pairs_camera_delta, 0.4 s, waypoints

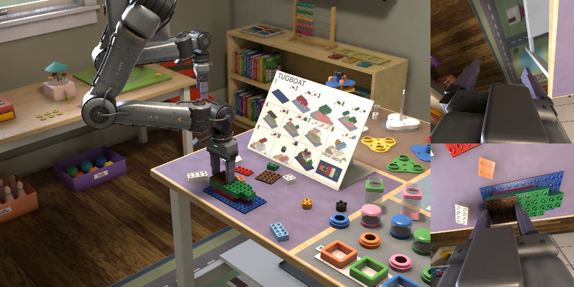R 25 97 1839, 3 90 43, 66 31 -68, 57. L -51 -204 2292, 3 90 44, 17 42 -89, 94. Base. Camera 952, -3 -90 -44

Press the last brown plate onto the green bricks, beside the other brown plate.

R: position x=+0 y=-1 z=-1 rotation rx=+0.0 ry=-0.5 rz=-0.2 grip=+15 | L: position x=+0 y=+0 z=+0 | base forward=+0 left=+0 turn_left=+0.0
